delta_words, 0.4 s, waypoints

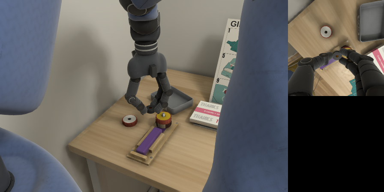R -11 459 668, 0 100 0, 92 0 38, 17, tips 0 -20 176, 15 19 177, -15 20 178. Camera 553, -3 53 85, 100 6 0

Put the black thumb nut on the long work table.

R left 90 near 20 cw 35 close 14t500510496i500493497m500493498
